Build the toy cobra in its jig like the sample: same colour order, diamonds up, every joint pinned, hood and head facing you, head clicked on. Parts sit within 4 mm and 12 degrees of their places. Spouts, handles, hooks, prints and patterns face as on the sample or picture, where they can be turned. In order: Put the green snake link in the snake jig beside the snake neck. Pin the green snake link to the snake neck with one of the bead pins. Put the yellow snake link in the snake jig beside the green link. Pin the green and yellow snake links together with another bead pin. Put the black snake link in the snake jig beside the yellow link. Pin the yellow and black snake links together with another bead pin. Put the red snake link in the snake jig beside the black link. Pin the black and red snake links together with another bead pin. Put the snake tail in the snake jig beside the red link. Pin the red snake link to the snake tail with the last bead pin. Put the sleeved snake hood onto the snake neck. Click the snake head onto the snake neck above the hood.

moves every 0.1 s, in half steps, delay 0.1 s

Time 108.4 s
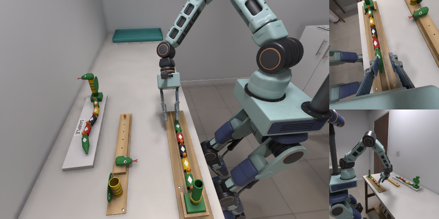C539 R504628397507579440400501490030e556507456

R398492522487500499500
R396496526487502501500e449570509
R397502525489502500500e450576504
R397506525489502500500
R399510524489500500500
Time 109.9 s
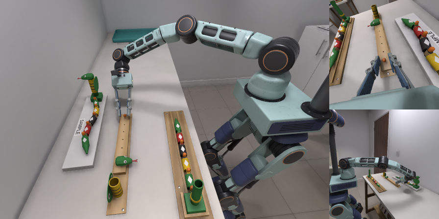C539 R451635410508564424400500490030e525554449

hold
hold
R500500500500500500479
hold
hold
hold
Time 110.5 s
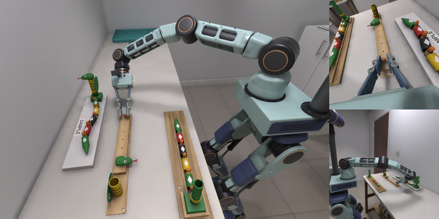C539 R451635410508565424400500490013e525554449

hold
hold
R500500500500500500497
R500500500500500500497
R500500500500500500505
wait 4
R500492500
R500482500
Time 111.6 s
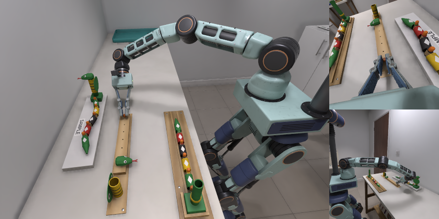C539 R451635410508565424400500490012e525554449

R500472500
R504466498
R520458491
R543454483e540434531
R571458473
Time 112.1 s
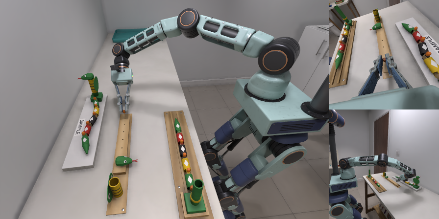C539 R454626409507565424400500491012e530542453

R591468465
R601480461501498502500
R602486460
R602492460e561444519
R601496461500500500500e557454516
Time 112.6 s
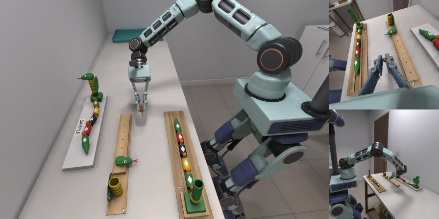C539 R477619400506565425400499491012e545523459

R601502461e552456510
R601506461500498500500e546464506
R591512465e540474507
R575514472e529484507
R558516477500498500500e518494507
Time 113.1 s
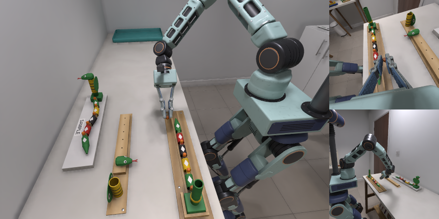C539 R506620388506566425400498491012e560512462

R541518484e509500507
R526518489502500499500e502506506
R513516494e498508505
R504510498e496506502
R501504502e497502499
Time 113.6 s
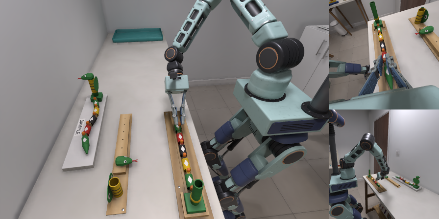C539 R514625384506566425400498491012e561513464

hold
R500500500
hold
hold
R500504500
R500506500
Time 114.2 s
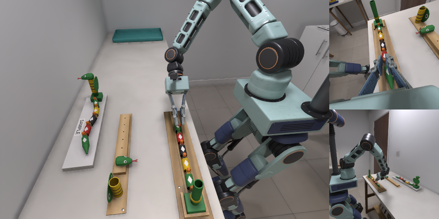C539 R514626384506566426400498490012e561513464

R500508500
R500510500
R499512498
R499512498
R500508500
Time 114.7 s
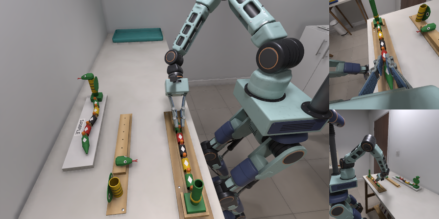C539 R514628384506566425400498490012e560515464

hold
hold
R500500500
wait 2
R500508500
R500516500
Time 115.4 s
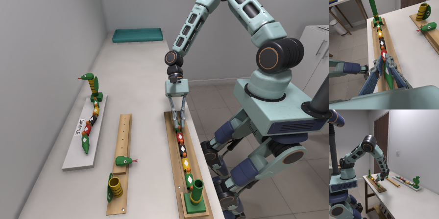C539 R514629384506566426400498490012e560515465

R500518500
R500516500
R500512500
R500506500500500500516
hold
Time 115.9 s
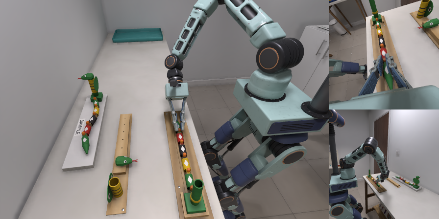C539 R514633384506566425400498490012e558519466

R500500500
hold
hold
hold
R500486500
R499472498
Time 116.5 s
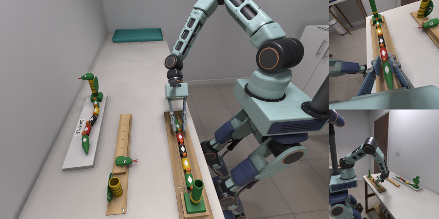C539 R514633384506566425400498490028e558518465

R487460484
R470454467500500500526
R453456446
R441464430497500499500
R435472421e445508465
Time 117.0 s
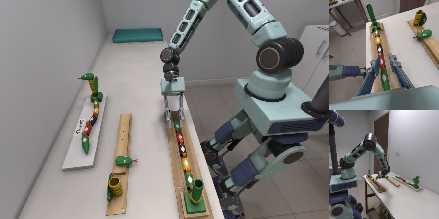C539 R506621375506566426400498490041e552512457

R433478420e444512461
R432482418e441514454
R430488419498502501500
R431492421
R431494421497502499500
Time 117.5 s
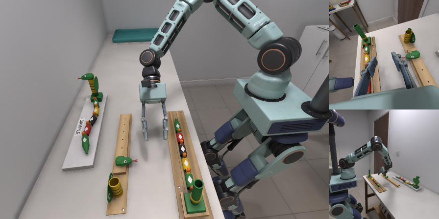C539 R487616353507565425400499490054e536516444

R431500421
R430504419
R430510419
R433518422498502501500
R444532437
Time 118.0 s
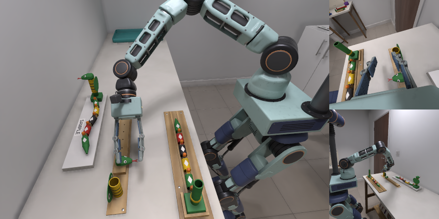C539 R469617333508565424400500490054e523523429

R455542452e465556461
R473546473
R490546491
R499534503
R501522502500502500500
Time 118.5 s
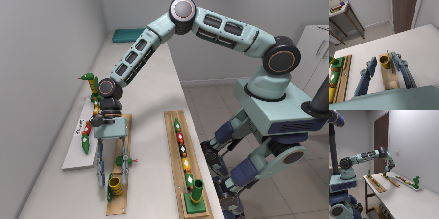C539 R459628322507564424400500491054e515536419

hold
R500504500
hold
hold
hold
R500500500500500500478
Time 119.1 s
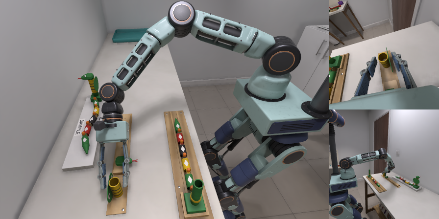C539 R459631322507564424400500491054e514538419

hold
hold
hold
hold
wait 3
R500492500
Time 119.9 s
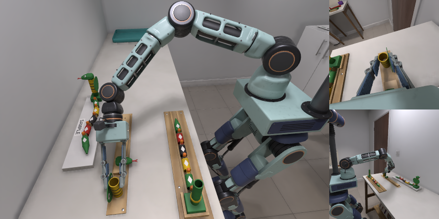C539 R459631322507564424400500491034e514538419

R500482500
R500470500
R500462500
R500452500
R501444502
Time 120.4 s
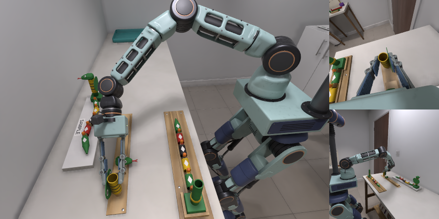C539 R459622322507564424400500492034e516531419

R507438501
R516436497
R535434496497500499500
R556434493496500500500e536448528
R571440493496500500500e541450534
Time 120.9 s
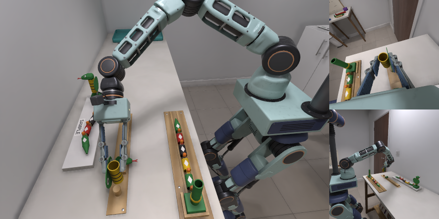C539 R467604321506563423400500492034e524517422

R583448490495498498500
R587460490493498499500
R589468490493498499500
R591474489493498499500
R593480488493498499500
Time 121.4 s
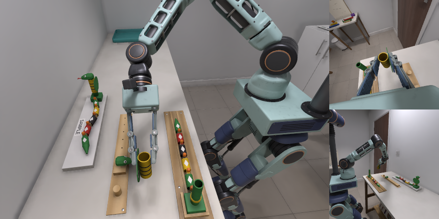C539 R488594318507559420400500492034e533508429

R594486490493498499500
R592492491495498498500
R586498491495498498500e515508535
R573504492495500498500
R554510494495500498500
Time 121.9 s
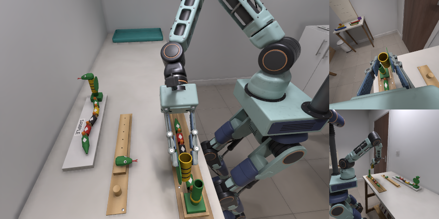C539 R513591315507555417400500492034e541504438

R539516494
R523516497497498499500
R511512500
R504508500
R502506499
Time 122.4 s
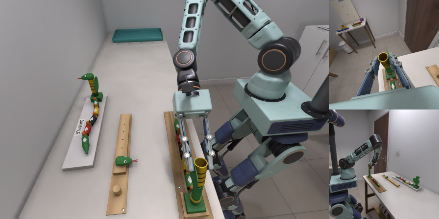C539 R520595314508552415400500491034e540510442

hold
hold
hold
R500504500
R500510500
R500508500
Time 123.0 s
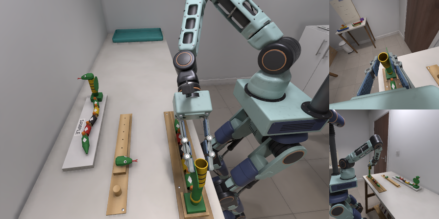C539 R520596314508553415400500491034e539511443

R499504498
R500502496
R500502496
R500502496503500501500
R500504496509500500500
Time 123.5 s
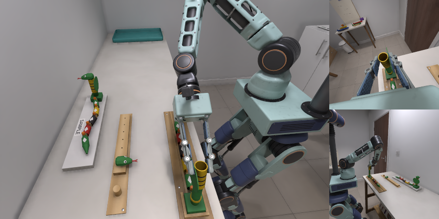C539 R520597313508553415400500491034e538512442

R501506493515500500500
R502508490518500501500
R501506493514500503500
R500502496510500502500
hold
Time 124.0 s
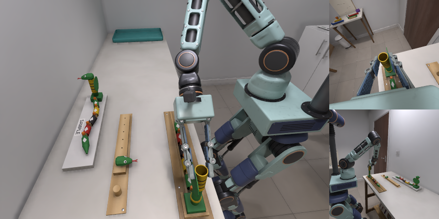C539 R521599311507563423400500491034e541500429

hold
hold
R500510500
R500524500
R500540500
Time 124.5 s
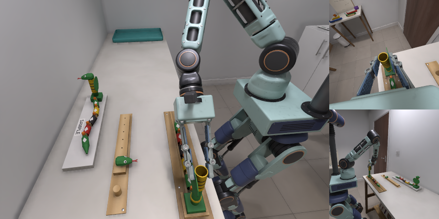C539 R521599311507564423400500491034e541500429

R500550500
R500550500
R501544502
R501532502
R500520500
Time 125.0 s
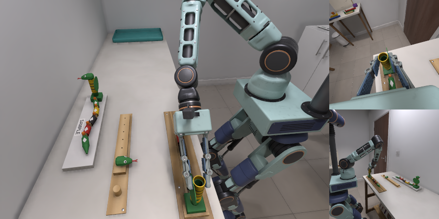C539 R521612311507564423400500491034e532510430

R500510500
R498504501500500500518
R500502500
hold
R500500500
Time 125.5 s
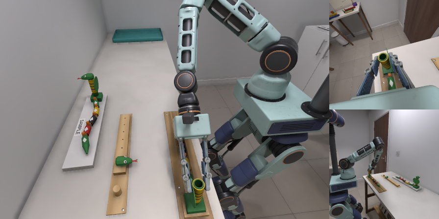C539 R521615311507564423400500491045e530513430

hold
hold
hold
hold
R500486500
R500472500
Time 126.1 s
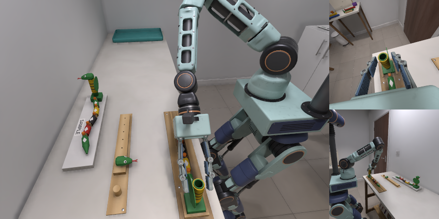C539 R521614311507564423400500491052e531512430

R502460499
R500452500502500499500
R490458507507492501500
R479472511512484502506
R468484516519476503500
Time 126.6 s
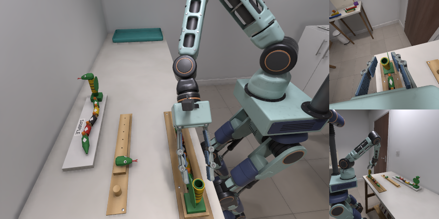C539 R518603313511568427401500485053e540498424

R463490520522472506500e513466435
R461494521523472507500
R459498522523472507500
R459500522524472509500
R461502521522472510500
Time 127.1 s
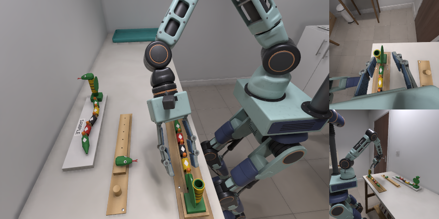C539 R509601318523581446408500462058e541493410

R461504521521472513500
R459506522521472513500
R459506522519472514500
R459506522520472515500
R459508522519472518500
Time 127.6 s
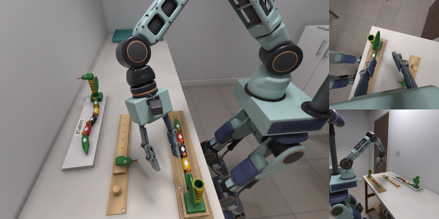C539 R497603325524593472423500436058e537496398

R460508519516472517500
R459510522517472519500
R459510520515472520500
R460512519513472520500
R459514522513472520500
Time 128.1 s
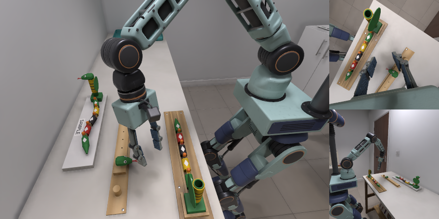C539 R487605330514599490441500419058e535497392

R458514523513472520500e499504492
R459514520511470521500
R459516520509472525500
R459518520509472525500
R459520520508472523500
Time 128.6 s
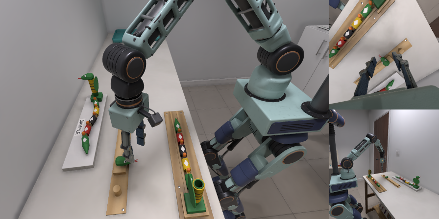C539 R476609337494600502465500406058e535498389

R459524520506472524500
R460526519504472524500
R460528519502472525500
R457536521502472525500
R460544519501472523500
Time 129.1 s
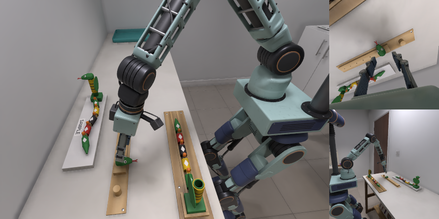C539 R464617342471596502492500400058e536497388

R468556516500476520500
R475564513498482516500
R487558506498490510500e483522475
R496548502
R501534502
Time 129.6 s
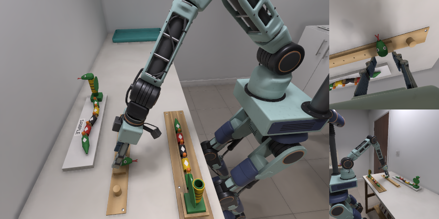C539 R457632346458591496509500400058e533501384

R500520500
R500512500
hold
hold
hold
hold
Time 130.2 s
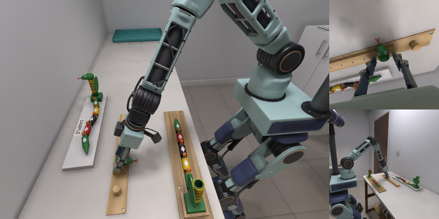C539 R457636346458591496509500400058e531504381

hold
R500498500500500500477
hold
R500500500
hold
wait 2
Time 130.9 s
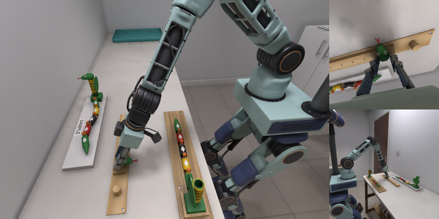C539 R457636346458591496509500400036e531503381

R500494500
R500488500
R500478500
R500470500
R506454498
R512438493
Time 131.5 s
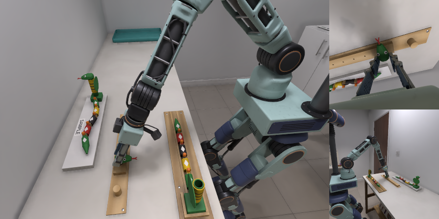C539 R457630346458591496509500400036e534499384

R530426483
R547422473
R562430467
R570440461
R576452458
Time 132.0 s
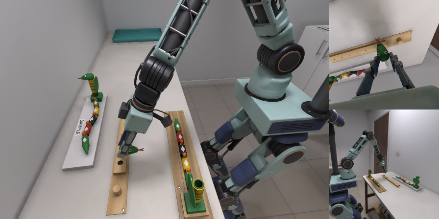C539 R469611339457590496509499400036e549487386

R580458454e552470495
R582464453
R582470453
R586476452
R586482452
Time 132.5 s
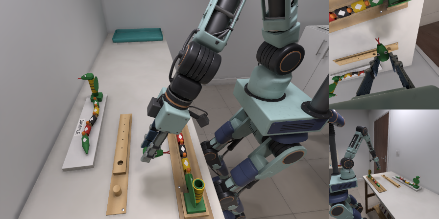C539 R491600326457590496509499400036e563480383

R586486452500498500500
R582492453
R579498455
R566504462
R551510471
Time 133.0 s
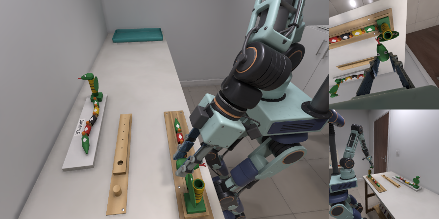C539 R514597313457590495510499400036e571478378

R539514479
R522514486
R510512493
R504508498
R500504500
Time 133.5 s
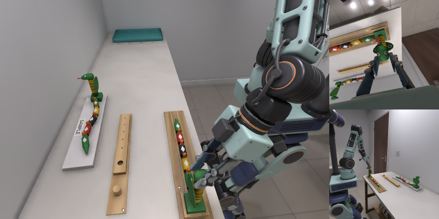C539 R521600309457590495510500400036e571479375

hold
hold
hold
R500504500501500502500
R500508500503500501500
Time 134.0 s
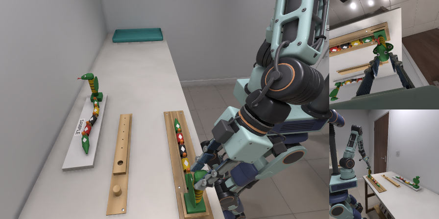C539 R521601309457590495510499400036e570479374

R500512500503500501500
R500512500
R502510499
R500510500
hold
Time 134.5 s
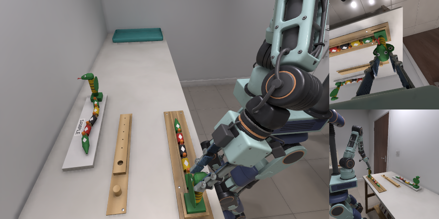C539 R521604309457590496510501400036e569480373

R500508500
hold
hold
R500502500500500500514
hold
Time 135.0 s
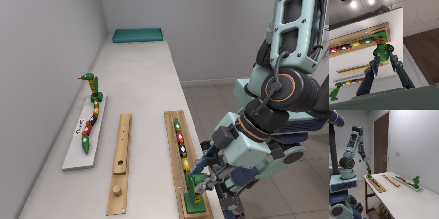C539 R521604309457590496510501400036e569480372

hold
hold
R498496501
R498484501
R500472500
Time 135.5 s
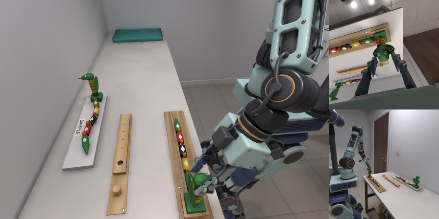C539 R521604309457590497510501400050e569480373

R500468500499500498500
R497474499498500496500
R496486500
hold
hold
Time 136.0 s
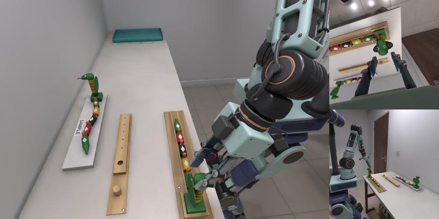C539 R521598309458591496510500400050e572478376

R500500500500500500460
R500500500500500500460
R500500500500500500460
R500500500500500500460
hold
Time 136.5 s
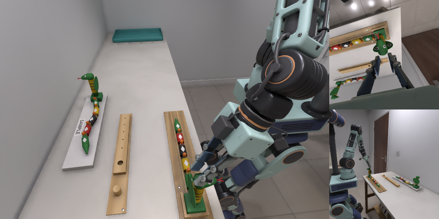C539 R521598309458591496510500400022e572478376

hold
hold
hold
hold
R500506500
R500512500
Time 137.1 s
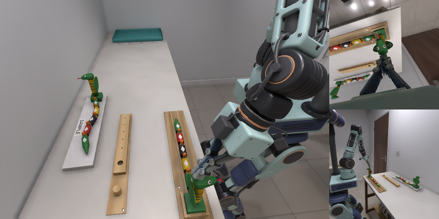C539 R521598309458591496510500400000e571478376

R500514500
R500512500
R500514500e486506497
R500518500
R500522500
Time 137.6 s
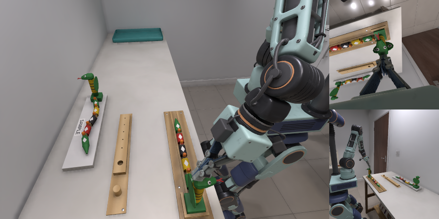C539 R521601309458591496510500400000e569479375

R500518500
R500518500
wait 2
R500514500
R500508500
R500502500
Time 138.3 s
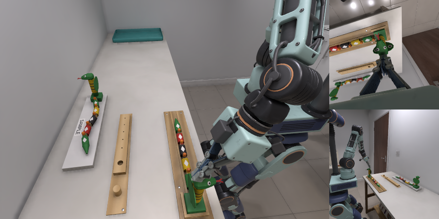C539 R521601309458591496510500400000e569479375

R500494500499500498540
R500494500500502500540
R500496500500500500540
R499500498500500500540
R500500500500500500532
